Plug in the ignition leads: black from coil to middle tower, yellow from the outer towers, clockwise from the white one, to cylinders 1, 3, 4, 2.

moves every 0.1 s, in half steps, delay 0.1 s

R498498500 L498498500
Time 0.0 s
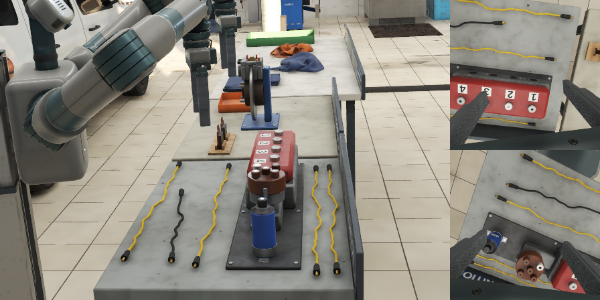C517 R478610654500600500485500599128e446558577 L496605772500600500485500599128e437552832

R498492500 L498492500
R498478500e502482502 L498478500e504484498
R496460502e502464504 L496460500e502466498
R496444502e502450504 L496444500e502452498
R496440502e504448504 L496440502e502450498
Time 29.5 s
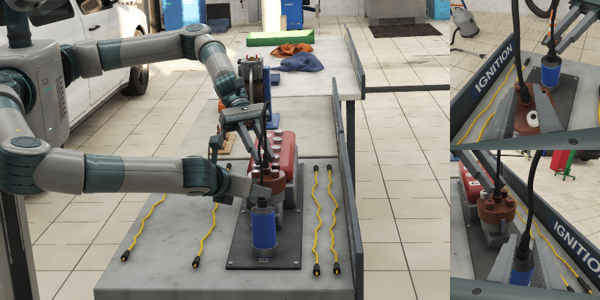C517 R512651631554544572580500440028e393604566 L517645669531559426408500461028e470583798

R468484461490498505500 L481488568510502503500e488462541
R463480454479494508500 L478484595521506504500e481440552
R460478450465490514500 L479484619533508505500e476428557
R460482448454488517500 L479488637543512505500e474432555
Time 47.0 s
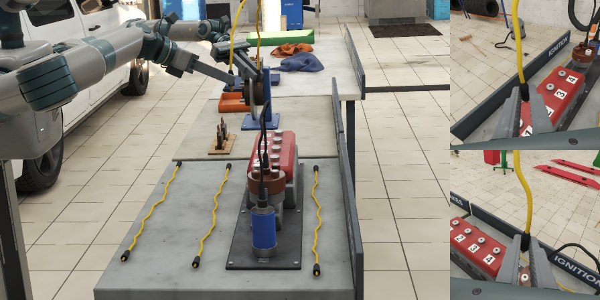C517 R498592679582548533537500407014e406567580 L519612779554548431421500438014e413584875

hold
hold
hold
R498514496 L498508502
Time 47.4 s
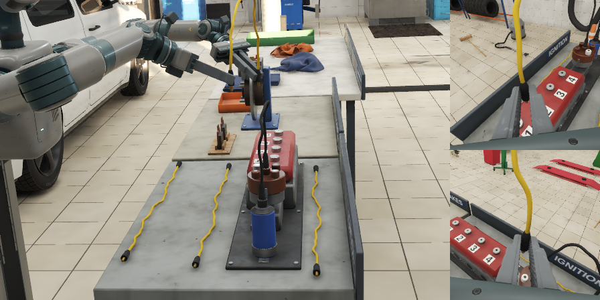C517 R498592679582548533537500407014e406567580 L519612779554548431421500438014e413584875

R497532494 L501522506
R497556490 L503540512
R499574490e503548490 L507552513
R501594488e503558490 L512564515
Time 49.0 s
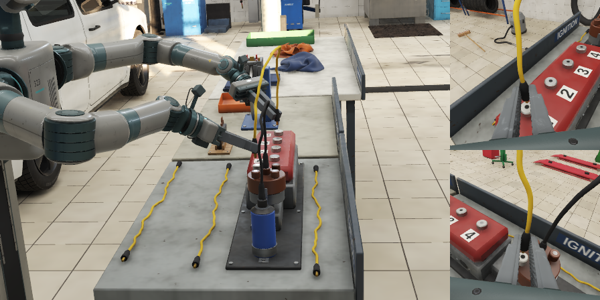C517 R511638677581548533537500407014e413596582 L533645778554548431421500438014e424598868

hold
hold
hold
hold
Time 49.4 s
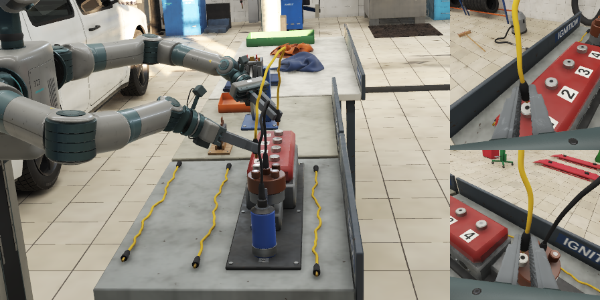C517 R511638677581548533537500407014e413596582 L533645778554548431421500438014e424598868

L498496498
hold
hold
hold
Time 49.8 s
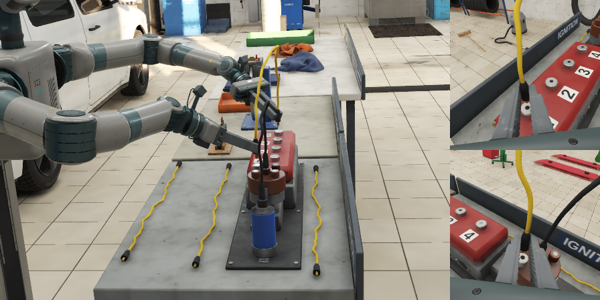C517 R511638677581548533537500407014e414596582 L533645778554548431421500438014e424598868

L498498500
R498508498502500498500 L498508500
R498516496502500496500 L498518502498500500500
R498522496 L498522500
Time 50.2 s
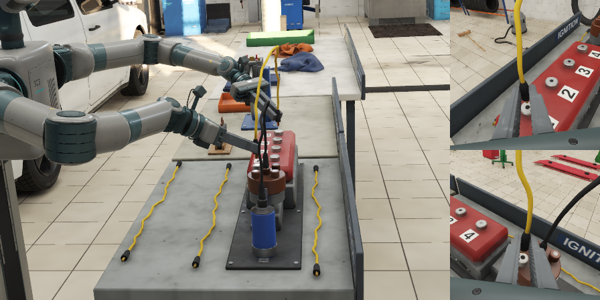C517 R511639677582547533537500407014e413598582 L533646778554548431421500438014e424599868

R500520498 L498520500
R500520498 L498518498
R498522500e502516504 L498522498
R498528498e502514504 L498528498
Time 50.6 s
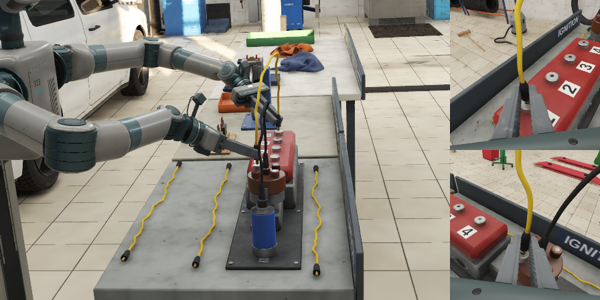C517 R512643677582546533537500407014e413600582 L533650778554548431421500438014e424601868

R498534500 L498534498
R498538500 L498540498
R498536500 L498540498
hold
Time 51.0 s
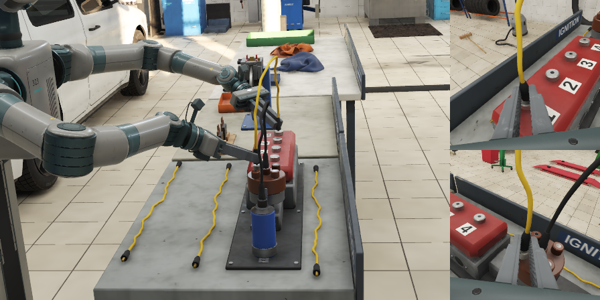C517 R511645677584544533537499407014e413603582 L533652778555545430422500438014e424604867

hold
R500516500 L498518498
R500506500 L498508498505502506500
R500500500 L498500498e508478497
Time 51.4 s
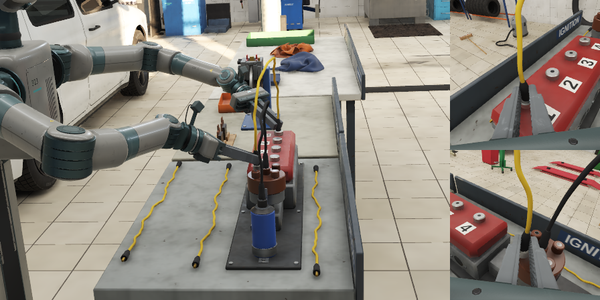C517 R511646677584544533537499407014e413605582 L533653778556545430422500438014e424605867

R500494500 L498494498e506482497
Le506484497
hold
hold
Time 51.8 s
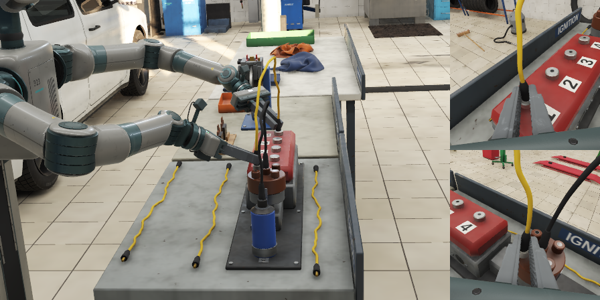C517 R511646677582547533537500407014e413602582 L533653778554548430421500439014e424602867

hold
hold
hold
hold
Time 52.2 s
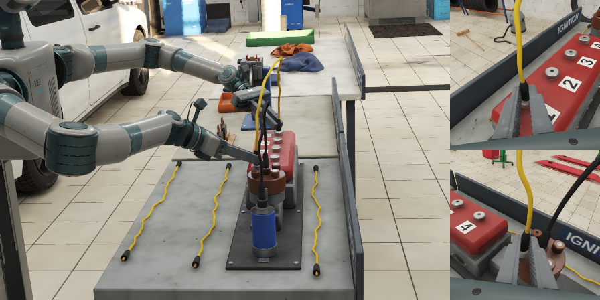C517 R511646677582547533537500407014e413602582 L533653778554548431421500439014e424602867

hold
R496498498500500500500
hold
hold
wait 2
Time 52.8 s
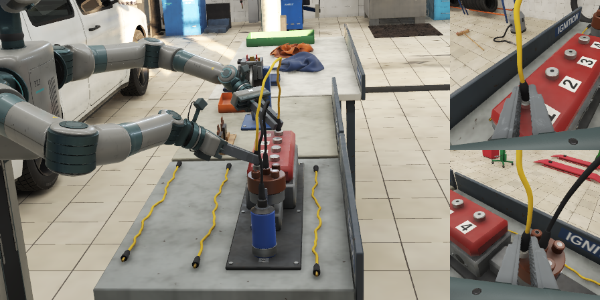C517 R511646677582547533537500407014e413602582 L533653778554548431421500439014e424601867

hold
hold
hold
R498498498500500500514 L498494498500500498514
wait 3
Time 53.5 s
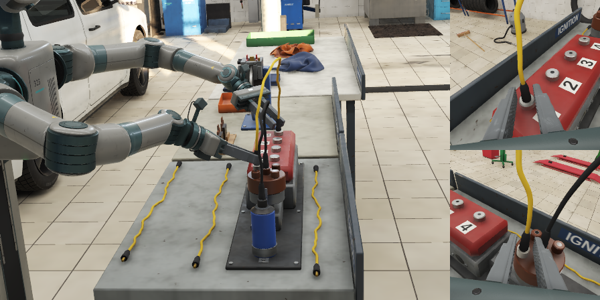C517 R511646677582547533537500407028e413602582 L533652778554547430421500439028e424601867

R498498500
R487494493 L489496509
R472488485 L478490524500500502500
R456484463494496505500 L468482542508504503500
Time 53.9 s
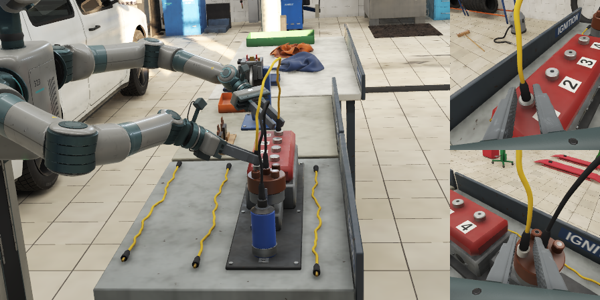C517 R511646676582547533537500407028e413602582 L533652779554547431421500439028e424602867

R443480440483490512500e451434459 L461478552521510506500
R441482416470482523500e443396458 L460476557535516510500e489476509
R443484400461476530500e440374462 L460480559546520515500e504442500
R446490387456472537500e445374476 L464484562554522516500
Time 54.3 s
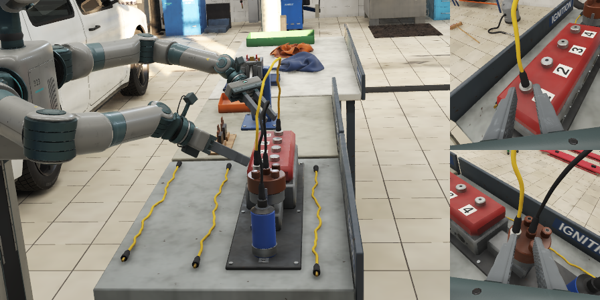C517 R502643666576557532543493410028e405593576 L526649787548558434417505444028e419598871

R447490381452470539500 L465484566560524518500
R446490373448468542500 L463482570564526519500
R446492371446466544500 L462482573567526521500
R445494367447466546500e491440509 L462484573567526521500
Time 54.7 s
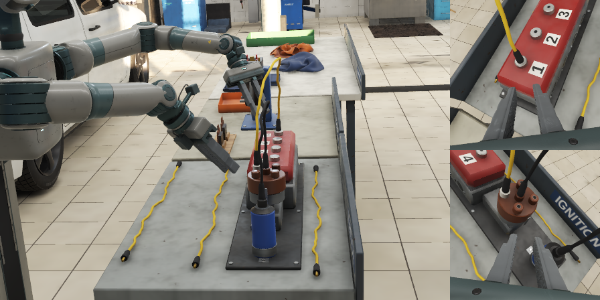C517 R494642646556579524561480423028e396575572 L521647799533581452410512459028e421587870

R447494367445466546500e504446516 L462486573569526521500
R449496367445466546500e516454522 L464486574569526521500
R451496364442466544500e525462525 L462486575569528521500
R451498364442466544500e529466527 L462486575569528521500
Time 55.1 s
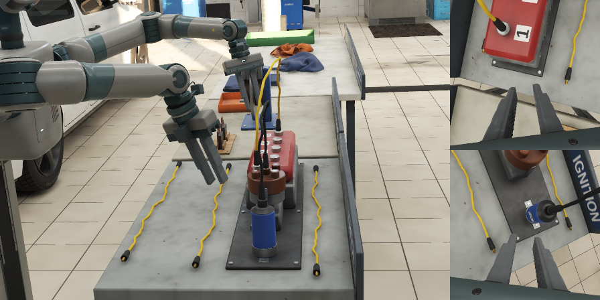C517 R485641623530595505580477444028e394566573 L515645811518597483403514479028e427578864

R453496362442466544500e533472529 L462486573568528519500
R453498362442466544500e535484526 L464486574568528519500
R455498362442466544500e535498522 L462488575569528521500
R458498370446468542500e532506519 L465486570564526519500
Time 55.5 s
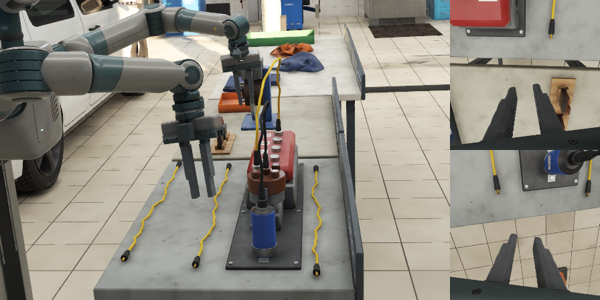C517 R478641600508597477594485468028e397561576 L509643824507598519400507499028e432571858

R464498385452472537500 L468488560556522518500
R472498412463480528500 L477490547544516513500
R482496448476488517500 L485494528
L491496513512504503500
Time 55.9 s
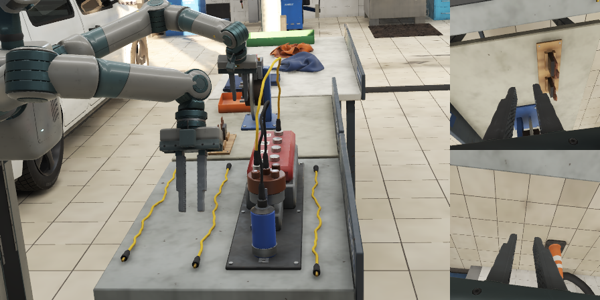C517 R472642581494588453599499486028e400562578 L504641834502587549401495513028e436567853

hold
hold
hold
hold
hold
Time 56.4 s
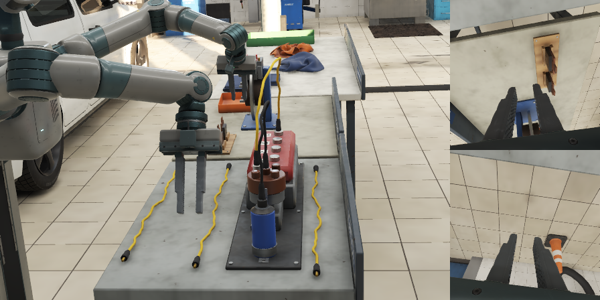C517 R472641580494587451599500487028e401562578 L504641834502586550401495513028e436567853

L498500500
L496502502
R498498502
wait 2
L498498500
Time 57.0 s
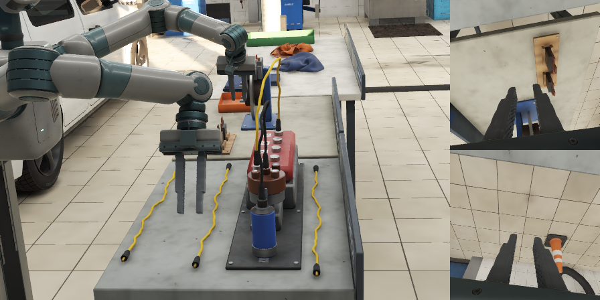C517 R472641580494587451599500487028e401562578 L503641834502586550401495513028e436567853

hold
hold
B504500500
B511500500
B520500500
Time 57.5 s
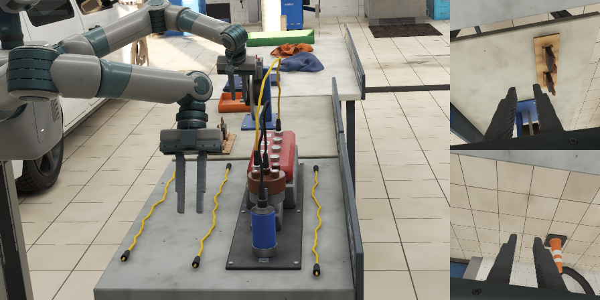C517 R472641580494587451599499487028e401562578 L504641834503586550401495513028e436567853

B529500500
B537500500
R500500500 B543500500
B548500500
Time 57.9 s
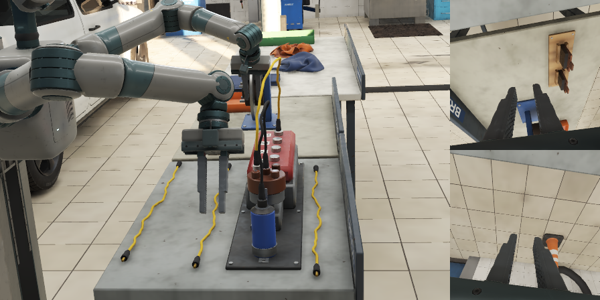C517 R489641579494587451599500487028e418562577 L520642832502586550401495513028e453567850

B552500499
B554500499
B554500500
B552500500
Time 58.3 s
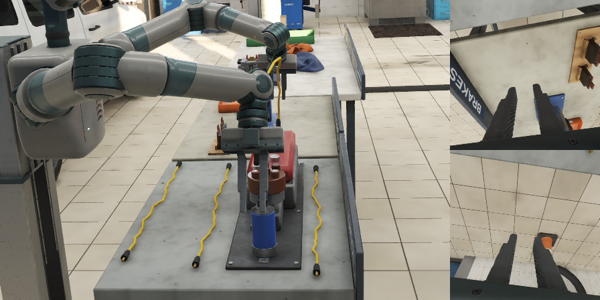C517 R508641576494587451599500487028e434562574 L540641830502586550401495513028e469567848

B549500500
B544500500
B538500500
B530500499
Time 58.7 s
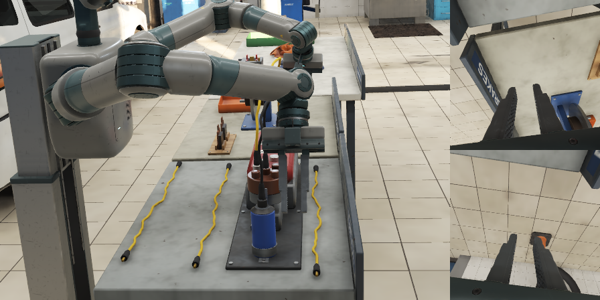C517 R528641574493587451599500487028e455562572 L560642827502586550401495513028e490567846

B522500500
B513500500
hold
hold
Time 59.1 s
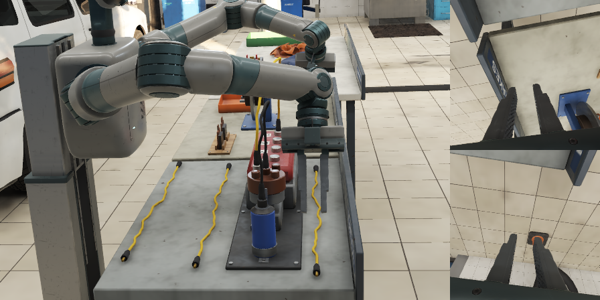C517 R536641572493587451599500487028e464562570 L568642826502586550401495513028e500567845

hold
hold
hold
hold
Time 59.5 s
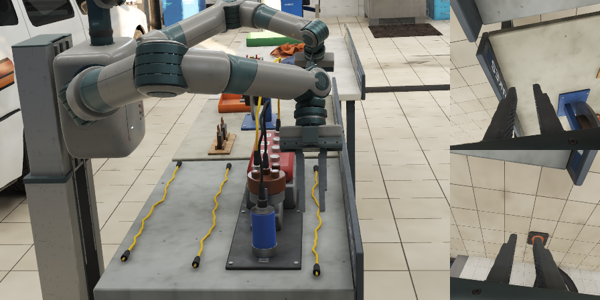C517 R535641573494587451599500487028e464562570 L567641826503586550401495513028e500567845

hold
hold
R501498514500500500496 L496498484500500500497
R507502527 L498502466
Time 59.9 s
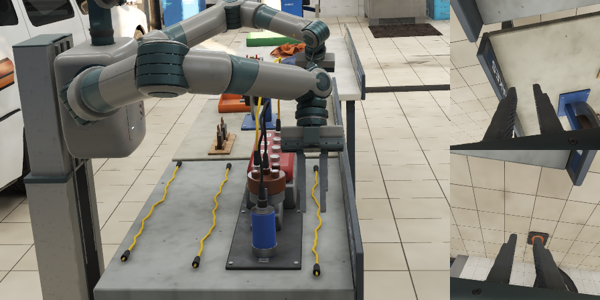C517 R536641573494587451599500487025e465562571 L568641826502586550401495513025e500567845

R513508549 L497506438
R517518563 L497512420
R518528576 L493522402
R517540581 L493532394
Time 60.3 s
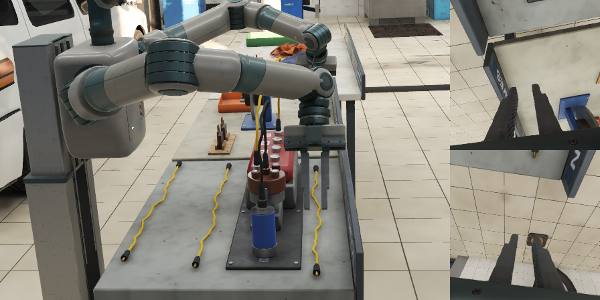C517 R538643581493587450599500487024e469562574 L568643816502586550401495513025e504567840

R515552581 L490546392
R512562577e557522544 L491556394e552520426
R508570572 L487568401e549528428
R505576566 L488578409e547536429
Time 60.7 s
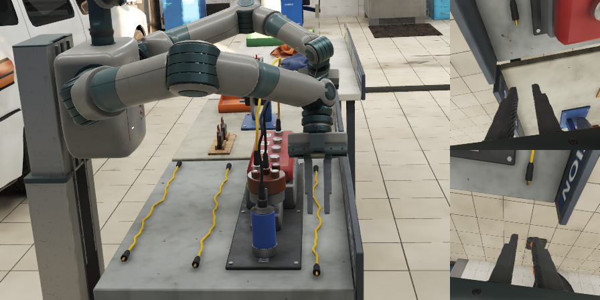C517 R541652594493587450599500487024e478564580 L567651798502586551401495513025e512569829

R502580560 L487588419
R500584554 L488592427
R499584548 L487592439
R497582545 L488588449
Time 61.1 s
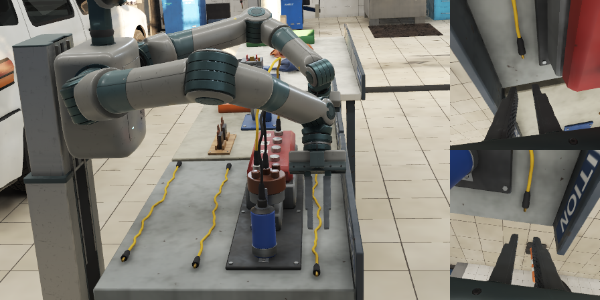C517 R542667604493586450599500487024e487570587 L565666784502586551401495513025e519576818

R498572536 L488576461
R495562531 L491564469
R496546521 L492546481
R496532515 L495532487
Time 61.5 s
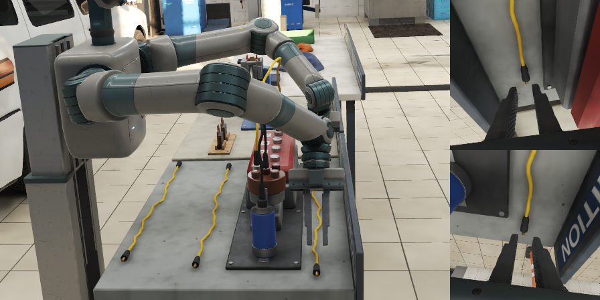C517 R542679610493587450599500487024e492578591 L563679777502586551401495513025e523584811

R499516508
hold
L498500500
hold
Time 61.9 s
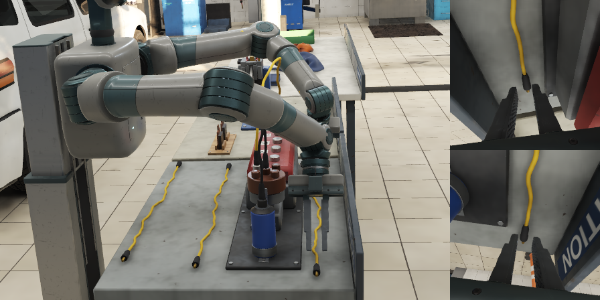C517 R541682612493587451599500487024e494581592 L563682776502586550401495513025e524587809

hold
R495512490500498500500e495518490 L497512506500498504500
R494526483e492536485 L494526515501498508500
R491536477e490544481 L494536521
R495538476e495540488 L496536521501500506500
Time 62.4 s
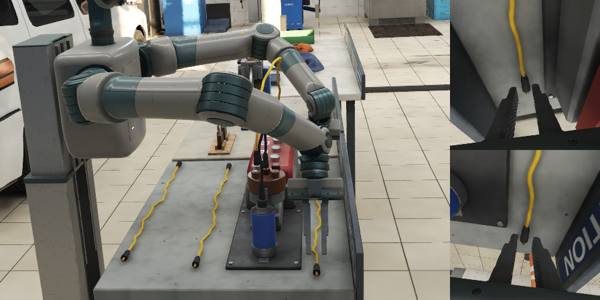C517 R541686609494587451599500488024e492585590 L563686778499586551401491512025e524589809

R496532480e497526494 L496530519500500504500
R496526484 L496524517
R495518490 L497518512
R495512492 L499512510
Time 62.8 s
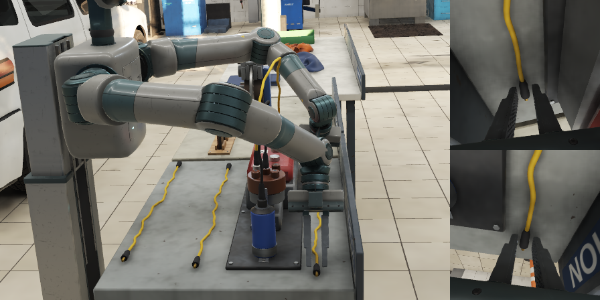C517 R541691606494587451599500488024e492588589 L562690780497586551401489512025e524592810

hold
hold
hold
hold
R498498500500498498476 L498498500500500500475
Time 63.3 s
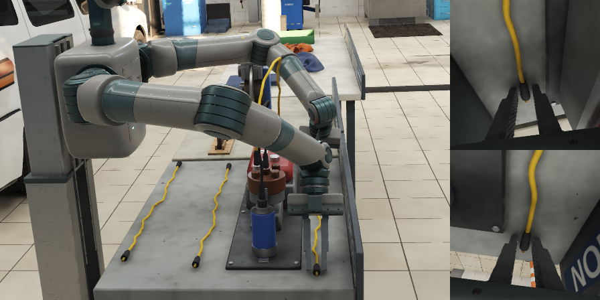C517 R540692606494587451599500488024e491589589 L562692781497586551401490512025e524593811

hold
R498498500500500500500
hold
hold
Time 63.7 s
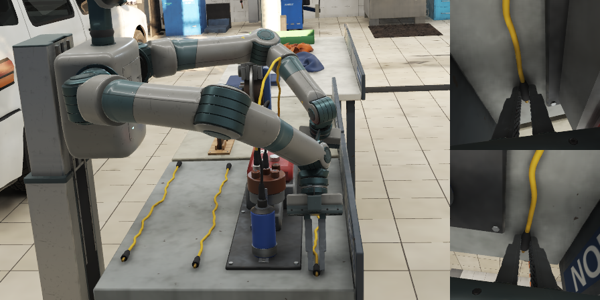C517 R540692606495587451599499488014e491589588 L562692781497586551401490512014e524593811

hold
R498484500 L498484500
R498470500 L498468500
R498446502 L498446500
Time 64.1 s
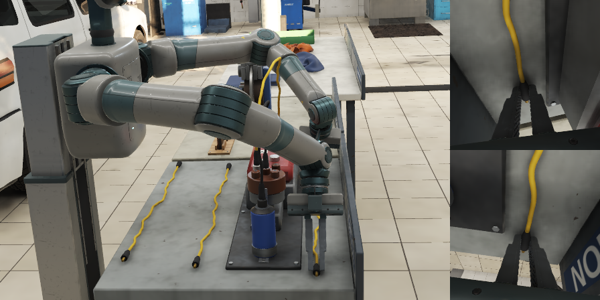C517 R540692606494587451599500488014e491589589 L562692781497586551401489512014e524593811

R498428502 L498428500e496456504
R498400504 L496404500
R499382506 L496382502
R499368510504504496500 L498374502494496499500
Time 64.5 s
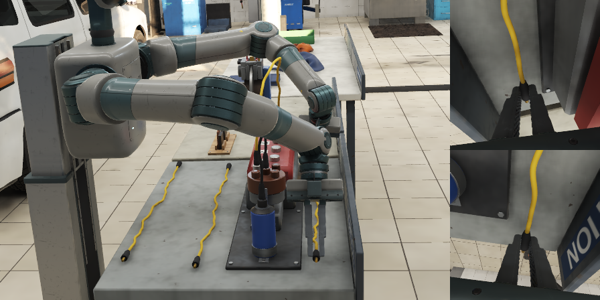C517 R540681606494587451599500488014e489583587 L562681781498586551401490513014e523586813

R498366514511508493500e468430481 L498376502487494495500
R498366520524514483500e448434463 L498390502473488491500
R499366524535522474500e428442447 L498404502458482486500
R497368530543528467500e415454439 L498412500448476483500
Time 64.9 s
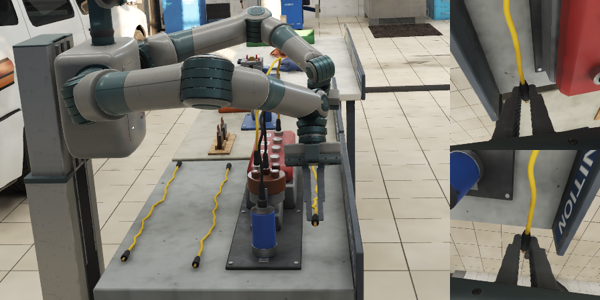C517 R541659608497590456599496484014e483571583 L562660781499589545401493510014e519574819

R498368536547530465500 L498414500444474482500
R501368544548530463500 L500414500442474482500
R502370552550530462500 L500414502440474482500
R505372562552532460500 L500414502440474480500
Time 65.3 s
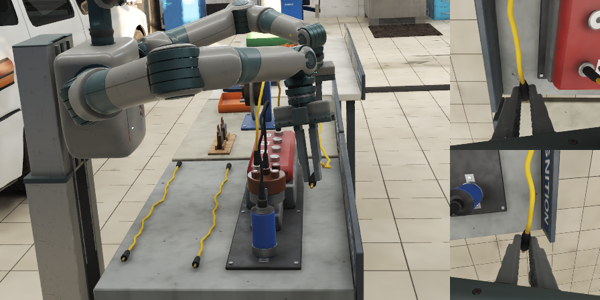C517 R541637614511597480592483466014e468564572 L562646781504599515400505496014e507570838

R504374572552532460500e434488465 L502410502440474480500
R505380582552532460500e445490472 L502408500437474479500
R504384592552530460500e453492479 L502408500438474481500
R505394604554530460500e464496484 L502410500437474479500
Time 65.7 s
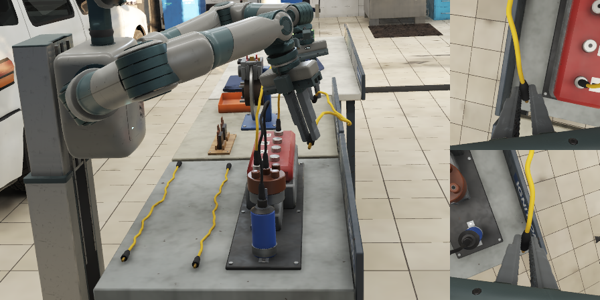C517 R542613627535593508576476440014e454561565 L563629781518596477404512475014e489574858

R506404612554530460500 L504410502438472481500
R509418620554532460500 L506410501437472479500
R510430628554532460500 L506410501437474479500
R510444634552530460500 L508410501437474479500
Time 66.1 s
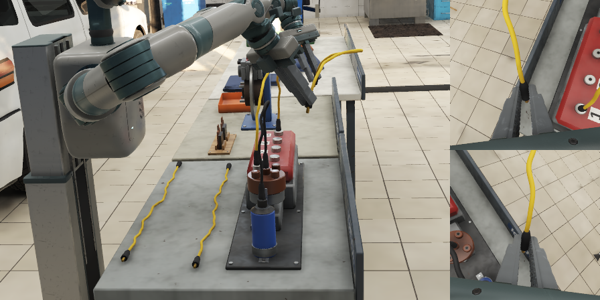C517 R543599643556580524561481423014e451560564 L564616781532582453410511458014e478578866

R508456634550528460500e549498525 L510412501440476480500
R505468620545524465500e560500532 L514424502448478483500
R503480598537520472500e562504534 L516440502458482486500
R500488560524512483500 L512462501475488491500
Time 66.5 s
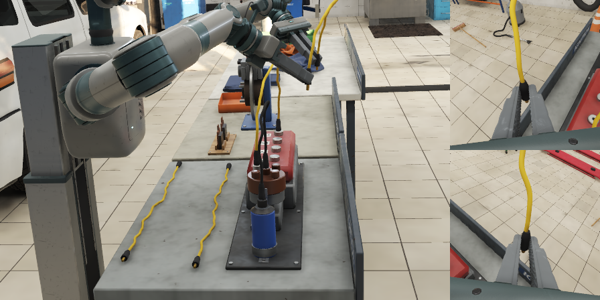C517 R545591666576557531543493410014e458559567 L566601782549557434418504443014e465584873

R499494528
R499496506506502497500
hold
hold
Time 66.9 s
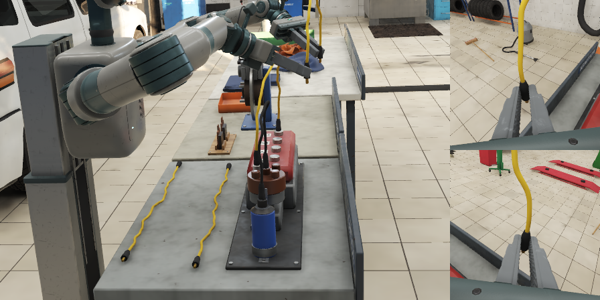C517 R545589674582548533537500407014e464560571 L568597782554548431421500438014e462586875

R498498498
hold
hold
hold
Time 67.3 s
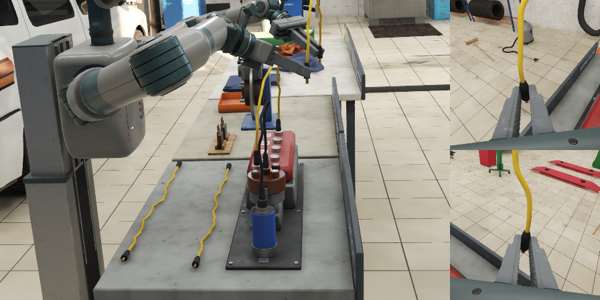C517 R546589674582548533537500407014e464560571 L568597782554548431421500438014e462586875

hold
hold
B496500500
B487500500
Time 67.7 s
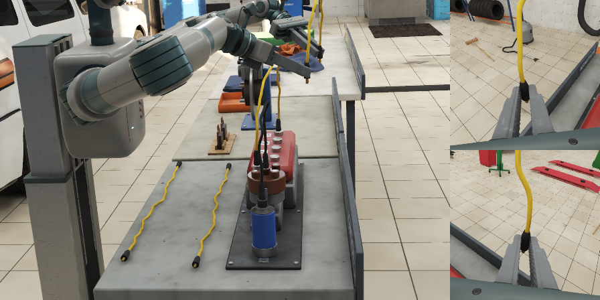C517 R545589674582548533537500407014e463560571 L568597782554548431421500438014e462586875

B474500500
L488492501498500498500 B461500500
B449500501
R490494499500500498500 B442500501
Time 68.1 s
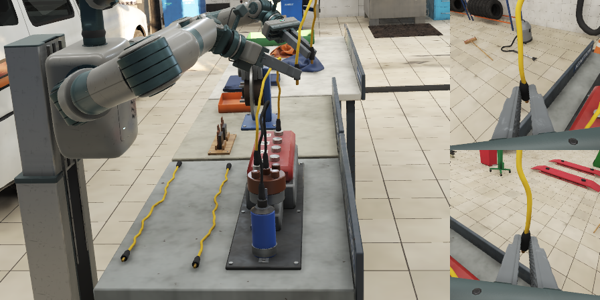C517 R537590675581548533537500407014e454560572 L559597783554548431421500438014e452586876

B437500500
B436500500
B438500501
B443500501
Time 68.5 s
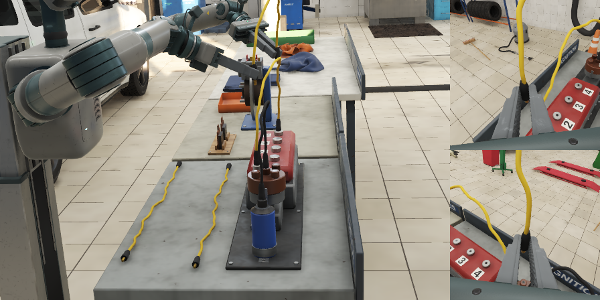C517 R509589678582547533537500407014e428560575 L532597787554547431421500438014e426586879

B450500500
B460500500
B472500500
B485500500
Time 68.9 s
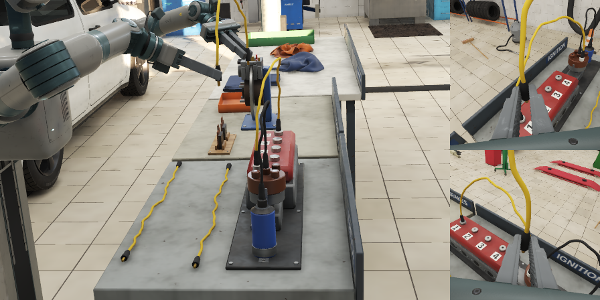C517 R486589681582547533538500407014e405561578 L508597790555547431422500438014e402586882

hold
hold
hold
hold
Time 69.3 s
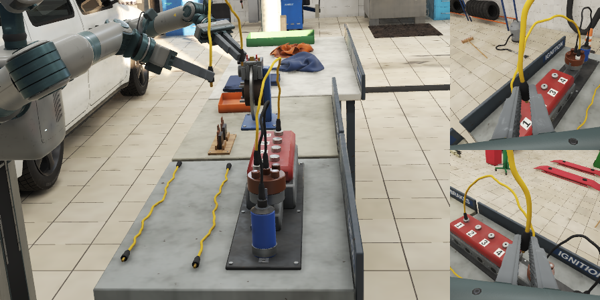C517 R485590681582548533538500407014e404561578 L507597790555547431421500438014e401586882

hold
hold
hold
hold
